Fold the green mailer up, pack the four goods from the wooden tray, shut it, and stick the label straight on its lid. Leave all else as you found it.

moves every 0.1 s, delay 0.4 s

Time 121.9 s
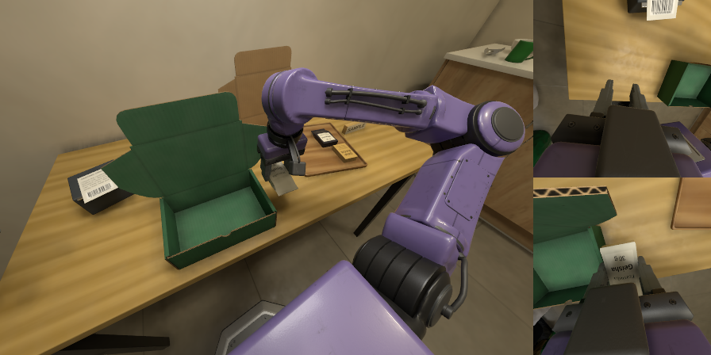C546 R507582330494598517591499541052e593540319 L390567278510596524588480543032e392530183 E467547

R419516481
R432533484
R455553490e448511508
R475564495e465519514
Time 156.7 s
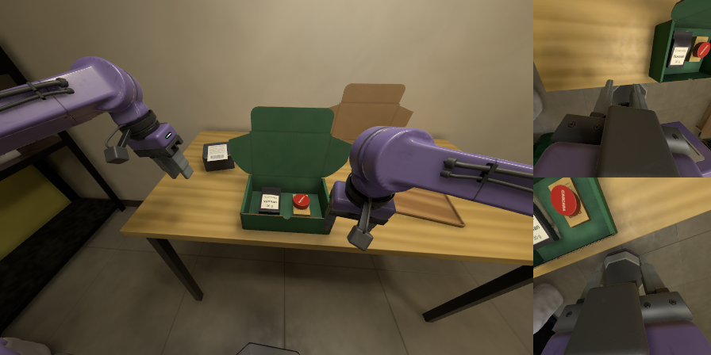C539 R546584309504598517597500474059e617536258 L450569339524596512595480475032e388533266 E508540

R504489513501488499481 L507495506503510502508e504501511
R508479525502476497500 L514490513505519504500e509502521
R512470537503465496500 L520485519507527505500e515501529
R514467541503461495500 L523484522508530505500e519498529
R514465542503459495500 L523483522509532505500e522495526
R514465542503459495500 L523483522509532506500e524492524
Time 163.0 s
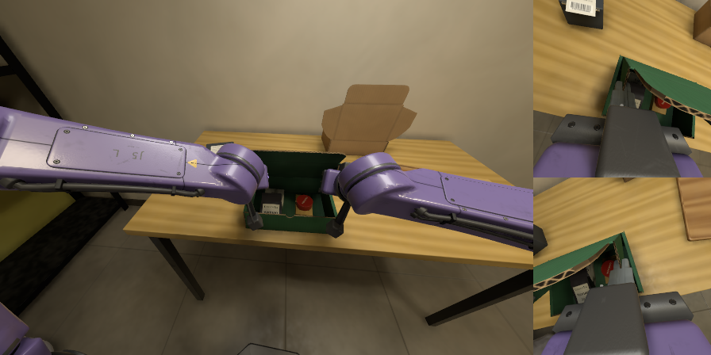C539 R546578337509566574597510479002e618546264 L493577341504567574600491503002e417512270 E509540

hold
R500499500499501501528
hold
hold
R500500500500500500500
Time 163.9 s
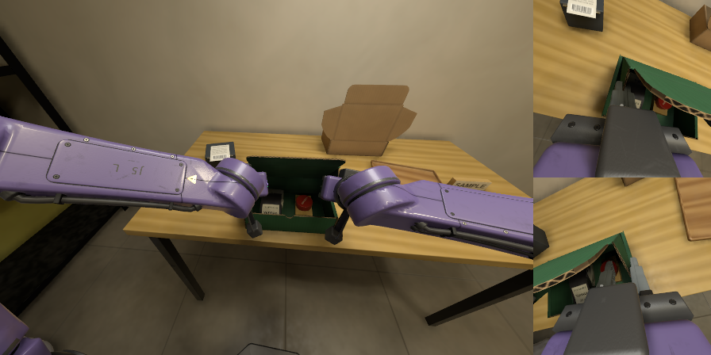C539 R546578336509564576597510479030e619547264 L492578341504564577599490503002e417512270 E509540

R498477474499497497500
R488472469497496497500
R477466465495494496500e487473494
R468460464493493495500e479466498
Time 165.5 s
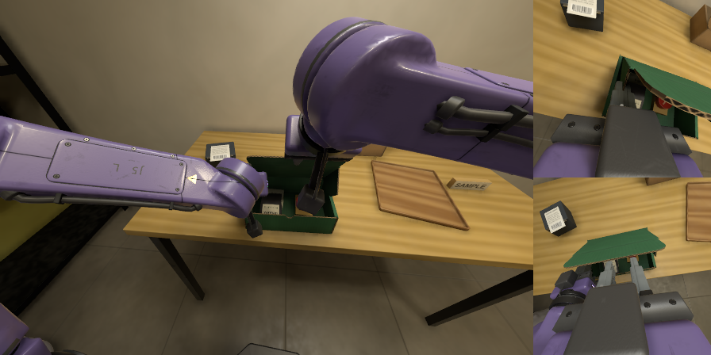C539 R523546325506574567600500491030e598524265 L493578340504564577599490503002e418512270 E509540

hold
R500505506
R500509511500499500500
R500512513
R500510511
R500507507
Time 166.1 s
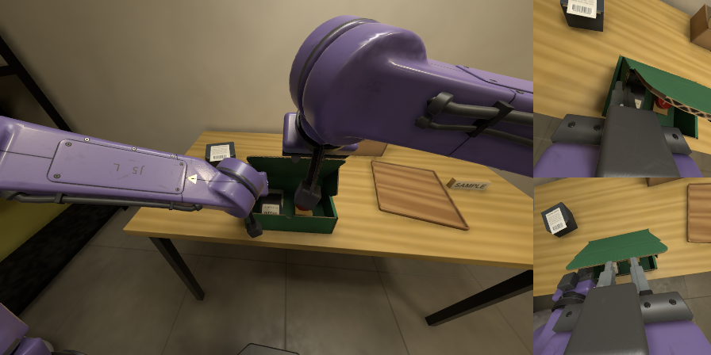C539 R522546325506574567600500491030e597524266 L492578341504564577600491503002e417512270 E509540

R500505504
hold
hold
hold
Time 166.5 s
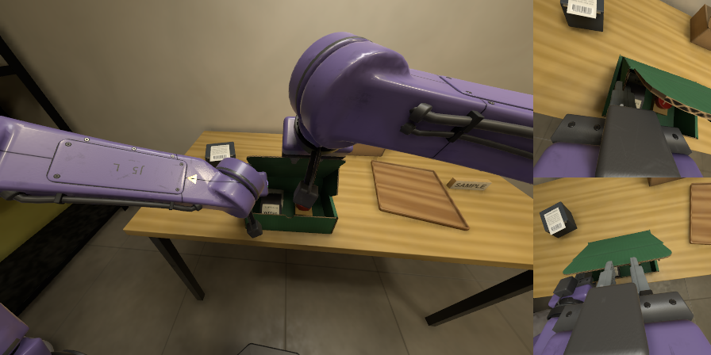C539 R522549329506574567600500492030e597526267 L492578341504564577600491503002e417512270 E509540

L500501500499501499516
hold
hold
L501500500500500499500
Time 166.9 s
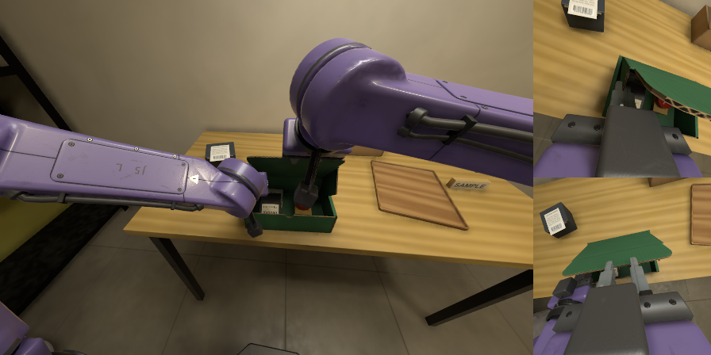C539 R522549329505574567600500492029e598526268 L492578341503564577600491504002e418512271 E509540

L501498498
L499492492500501501500e492503499
L498485485500503503500e484507499
L497480479e479509499
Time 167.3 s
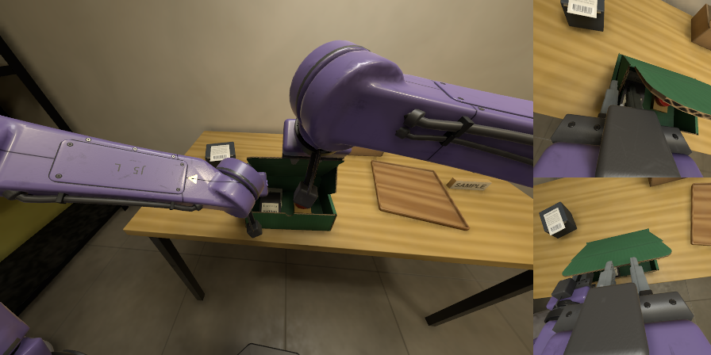C539 R522550329505574567600500492029e598527268 L492579341504564576600491503018e418512270 E509540

L496479477e479510499
L488485481500501501500e473515501
L478493489499502502500e463526507
L467500502494510505500e445549517
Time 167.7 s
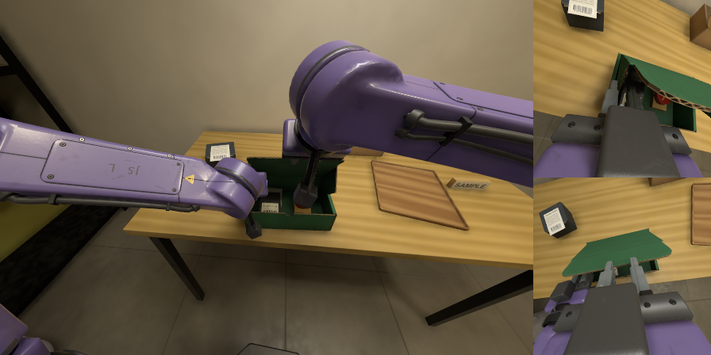C539 R522550330505574567600500492030e598527268 L492577339504564577600491502018e416513270 E509540

L460505513488520508500e437570523
L459509524484528511500e442574520
L463514531483532513500e457564514
L474519538486535514500e477543511
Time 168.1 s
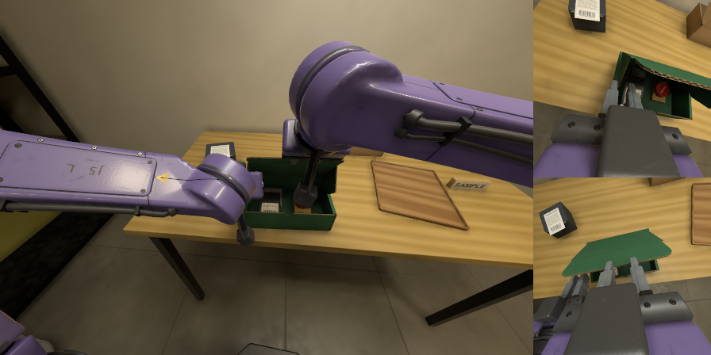C539 R522550330505574567600500492030e598527268 L489571333504564576600493500018e407517270 E509540

L486524544490537514500
L494527548492539514500
L497529550494539514500
L499528550495539513500
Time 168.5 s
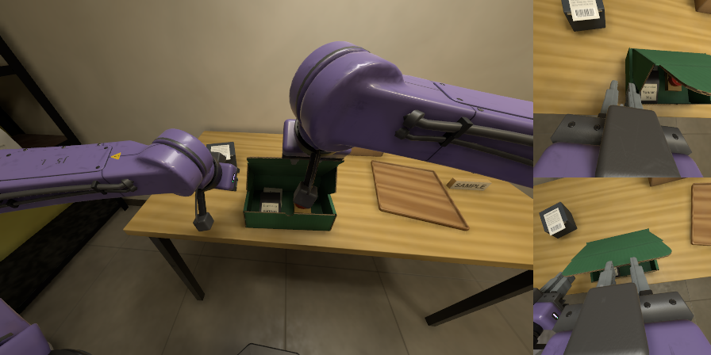C539 R522550330505574567600500492030e598527268 L478573338515575564597501477018e390537276 E509540

L502528551496540512500
L508528552499540510500
L514527554502541508500e532516539
L519527554504541506500e537520541
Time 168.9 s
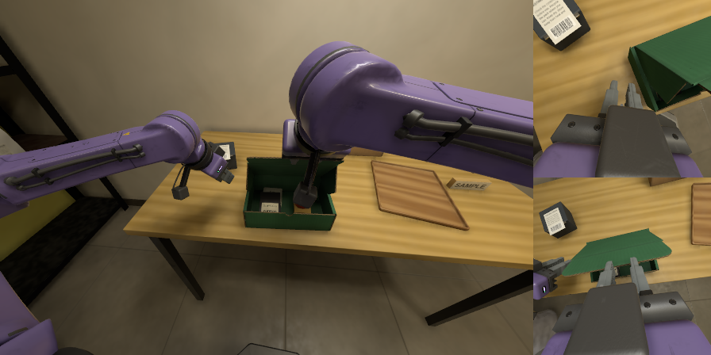C539 R522550330505574567600500492030e598527268 L474581351525585547580510440018e389545282 E509540

L524526552504541505500e543522541
L541523539501536503500e553517540
L560518524497530501500e563514538
L577512506492522499500e571510534
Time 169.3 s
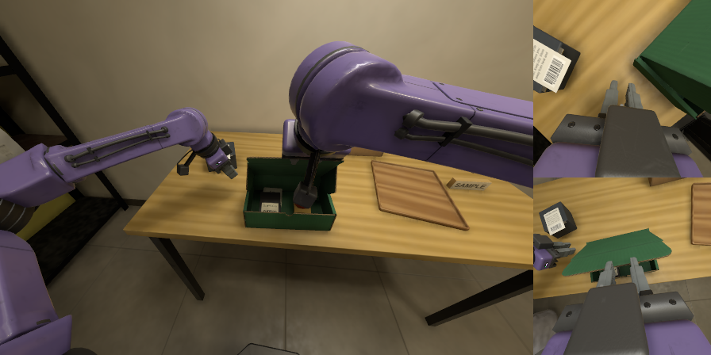C539 R522550329505574567600500492030e598527268 L475590367531589532547515413018e397548292 E509540

L587508494489516498500e577508528
L589505484489511498500e574506520
L585503479490508498500
L571501479493504498500
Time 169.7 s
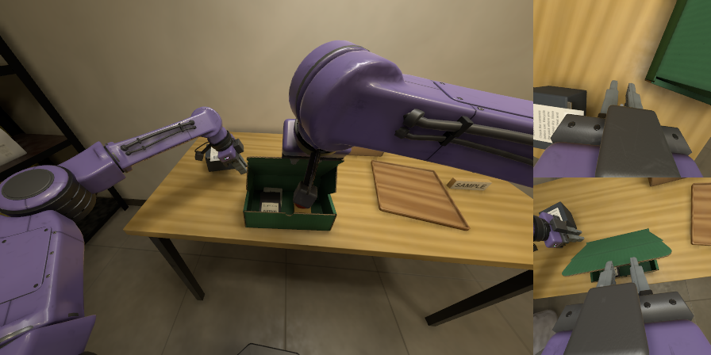C539 R522550329505574567600500492030e598527268 L485597381538590519509517402018e412554305 E509540

L554500481495502499500
L534499487
hold
hold
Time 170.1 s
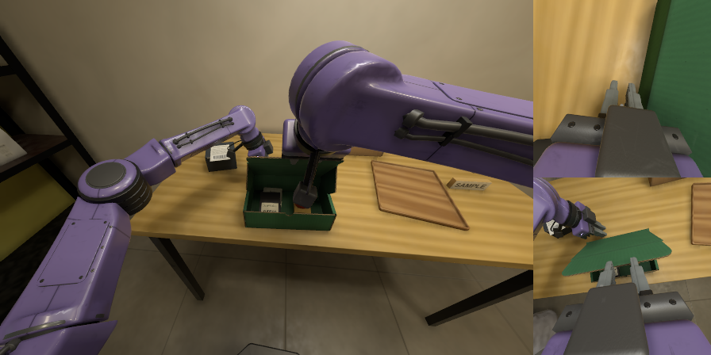C539 R522550329505574567600500492030e598527268 L511599378541591502494505400018e434556312 E509540

hold
R500501501
hold
L501500499500500500483
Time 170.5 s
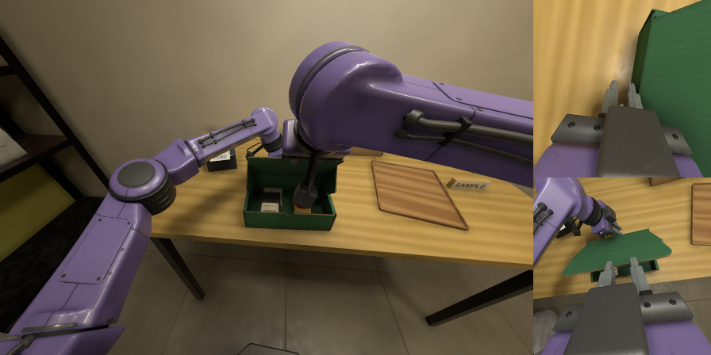C539 R522550329505574567600500492030e598527268 L524599373542591498493501400017e445556313 E509540

L499500496500499500500
R500503500 L497500493500498500500
R499511494502499500500 L496500493
R498521487503498500500e510507499
R498532483505498499500e512509499 L499502497
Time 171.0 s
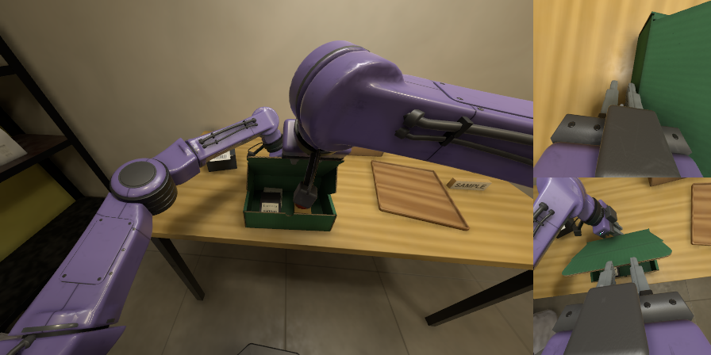C539 R522550330505574567600500492030e598527268 L525599373542591498493501400000e444556313 E509540

R499539482505498499500e511509500 L499502499501500500500
R499546486504499499500e509510503 L500503499503500500500
R499551491e506512507 L500504500504500500500
R500553500498500500500e504515512 L500505500
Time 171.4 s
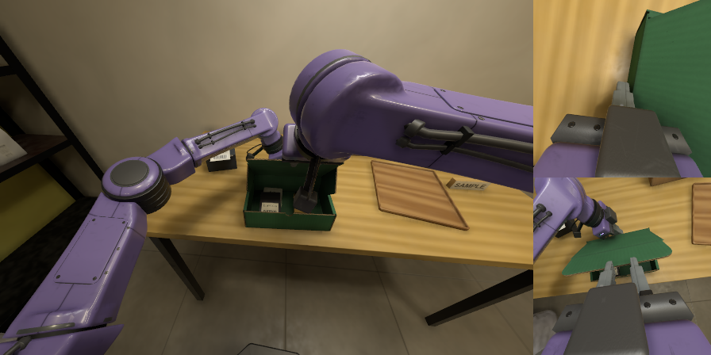C539 R522552328505573568600500493030e599527268 L524599371542591499494501400000e442555313 E509540

R500549505495500500500e502516514 L500506500503500500500
R500540508492500500500 L500506500503500500500
R500533509489500500500 L500504500504500500500
R501527512486499500500 L500504500504500500500
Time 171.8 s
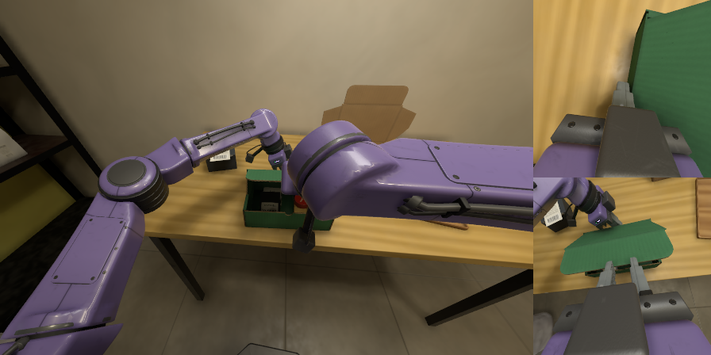C539 R522563322504569572600501494030e602529268 L524599372542591501495504400000e440555313 E509540

R501523513483500501500 L500505501505500500500
R501519513480500501500e496514514 L500505501505500499500
R501515512478500502500 L500506502506501499500
R501513508477500502500 L500507502507501499500
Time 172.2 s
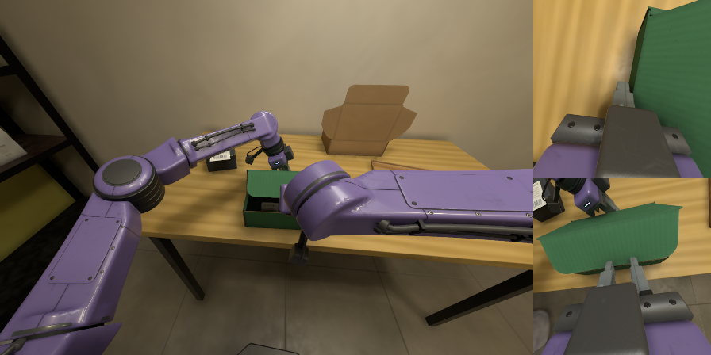C539 R522576323504573568600500494030e602534271 L524600372542590504495507400000e439554313 E509540

R500512504477500501500 L501509503508501499500
R500511501478500501500 L501511504508500499500
R500510499480500501500e491506510 L501512504508500499500
R500510498482500501500 L501512505508500499500e491505500
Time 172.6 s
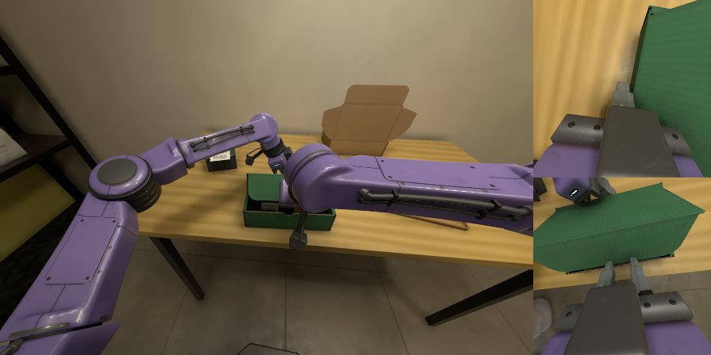C539 R522582327503585552600500494030e601538275 L524600372543590509495512401000e437554312 E509540

R500510498485500501500 L501511505508500499500
R500511499488500501500 L501510505507500499500
R500510500491500501500 L501509504507500499500
R501507501494500500500 L501509504
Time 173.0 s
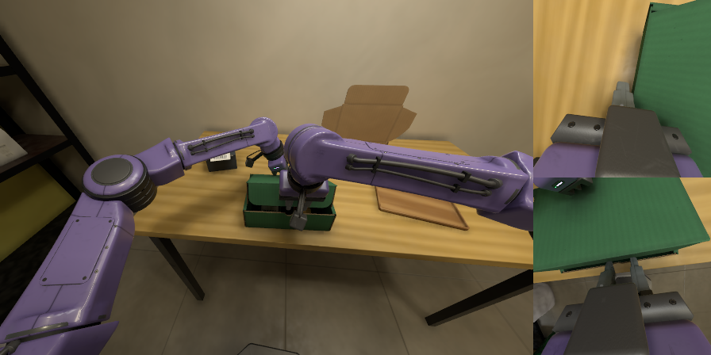C539 R522586327502595531600500495030e598539279 L524601373543589515495519402000e435553312 E509540

R501504501 L501510504505501499500
R500499494
R500496488 L500510503
R500496487 L500510503
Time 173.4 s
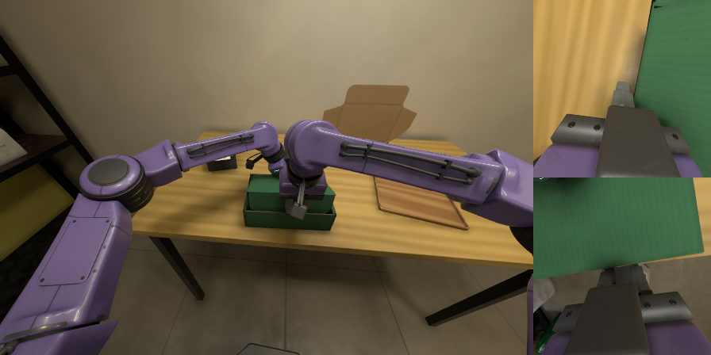C539 R522588326501599517600500495030e597541281 L524602374543588521495525403000e434553312 E509540

hold
hold
hold
hold
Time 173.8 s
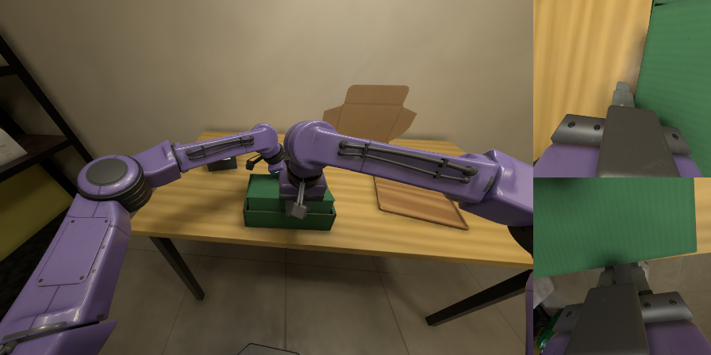C539 R522589325501599514600500495030e596541280 L524603375543587523494528404000e433553312 E509540

hold
hold
R499500502
R499501503
hold
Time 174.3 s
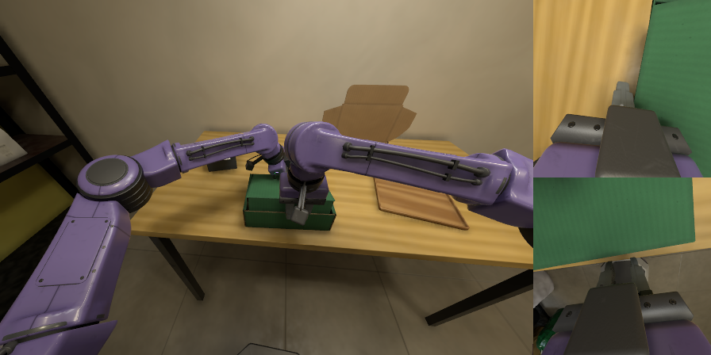C539 R522588322501599514600500495030e597540279 L524603375542588523494528404000e433553312 E509540

hold
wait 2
R500483500500500500482e498493497
R499467502e495487495
R500460513e490486497
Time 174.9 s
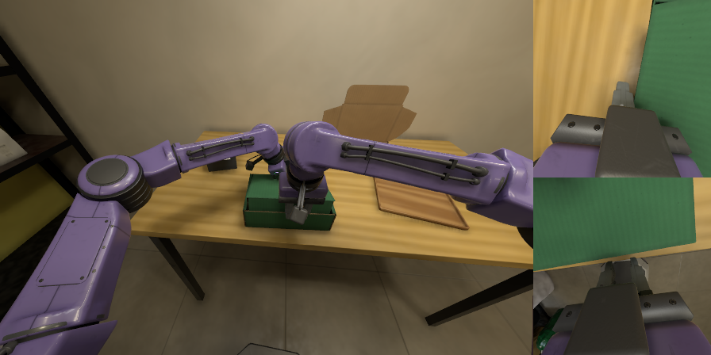C539 R521588322501599514600500495030e597540280 L524603375542588523494528404000e433553312 E509540

R501469527e486492503
R502491535e486503509
R502511535e490512513
R502530525e497519513
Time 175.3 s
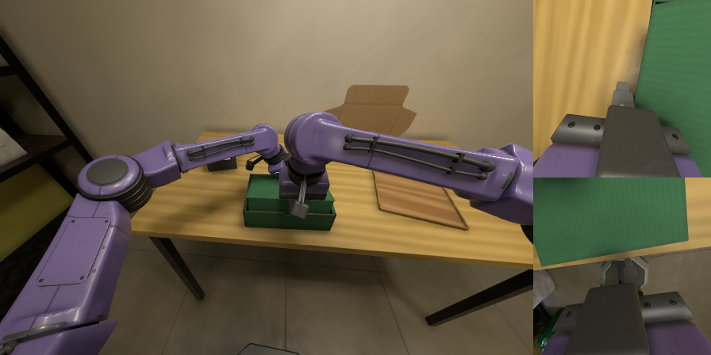C539 R521583322501599514600500495012e596538279 L524603375542588523494528404000e433553312 E509540

R501541515e503522511 L499505503
R500541507e506520508 L491491507
R500534503e506516506 L481474510502500499500
R500523501 L467459508502498500500
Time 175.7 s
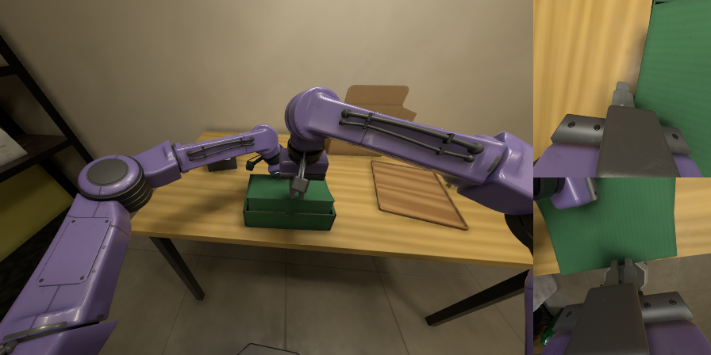C539 R522579332501599514600500495012e592537281 L524603375542588523494528404000e433553312 E509540

R500513500 L457454502502495502500
R502488501500496500500 L449459495502493504500e464480483
R505467503500490500500 L445462491502492505500
R510463507500480501500 L442465488502492506500
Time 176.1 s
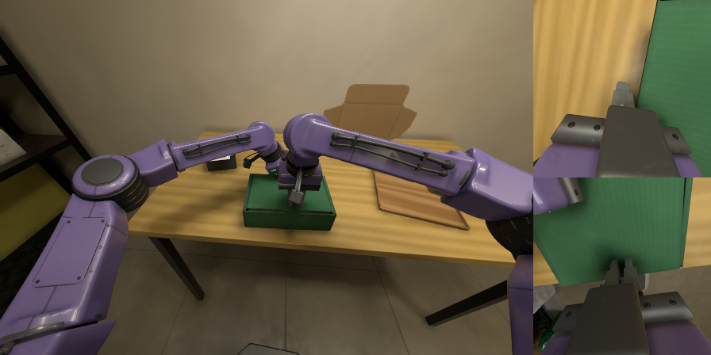C539 R522591334501599514600500495012e593543283 L521600376543587524494529404000e432553311 E509540

R514472510501471501500e510507499 L442467487503492506500
R518486512501465501500e514518502 L446476490509490508500
R519493514501462501500e514523504 L453486494515488510500
R520495514501461500500e512524504 L460496497520487512500
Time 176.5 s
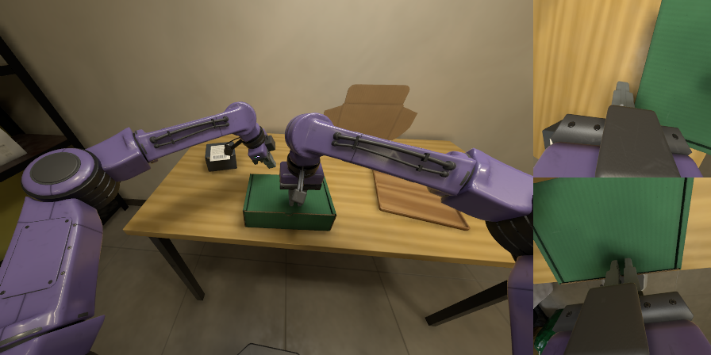C539 R523588334500599514600500500012e594544283 L506587375538588529500531405000e422547306 E509540

R520496514501460500500 L466501499523487513500
R520496513501460500500 L469505500524487513500e483495484
R520496514501460501500 L471506501525487513500
R520496514501460501500 L472506501525487512500
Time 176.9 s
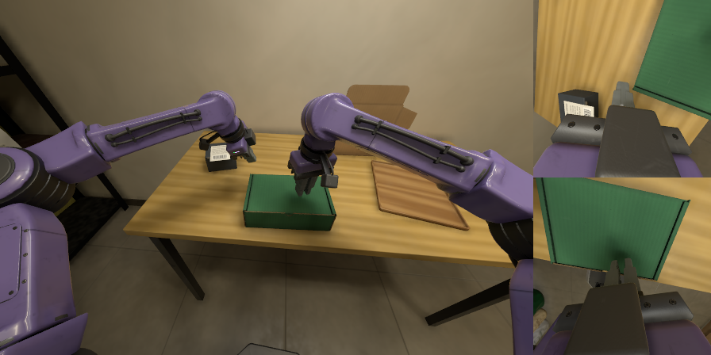C539 R528582338494599514594501535012e597547283 L489580372527587541507541409000e410542299 E509540

R520496513501460500500e502517504 L471505502526487512500
R520496512501460500500e499517506 L469508506526488512500
R520496512501460500500 L465513513525488512500
R520496513501460500500 L462520523521490510500e495513505
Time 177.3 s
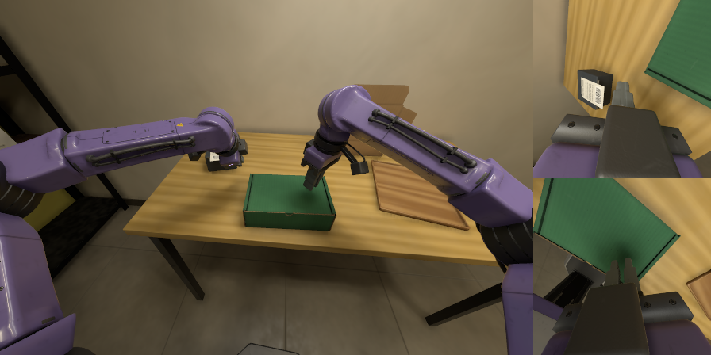C539 R534581342488599511571501571012e600553284 L480581372508576565512564424000e404539293 E509540

R519497513501462501500 L461525529517492508500
R514498509501472500500 L471521524512495506500
R508498505 L482513515
hold
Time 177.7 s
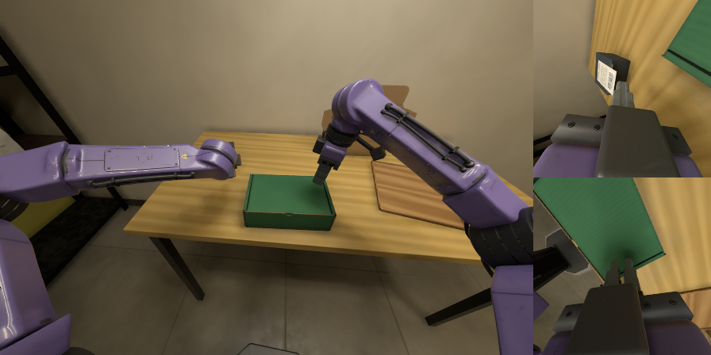C539 R540579346484599505535501594012e600559286 L470584375490556582511583445000e402539291 E509540

R502499500500498500500
hold
hold
L497503508500500500530
